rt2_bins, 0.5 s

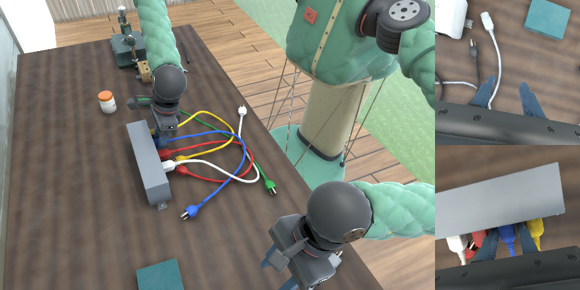R 842 82 49, 24 -5 -97, -19 -98 0, 35. L 831 578 126, 33 -7 -94, -19 -98 0, 46. Camera 1036 683 712, -37 -56 -74, -84 54 1

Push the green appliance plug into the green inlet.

0 123 122 154 128 128 121 174 127 128 128 128 128 128 148
